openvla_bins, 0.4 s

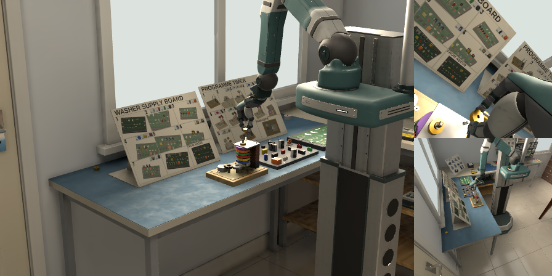R 148 -37 2326, 5 94 34, -56 -25 79, 10, tips 16 28 124, 15 62 126, 7 44 63. Base. Camera 1625, -1 -95 -31

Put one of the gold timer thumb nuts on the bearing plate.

128 128 129 128 128 126 0 128 128 128 128 128 128 128 128 128 128 128 128
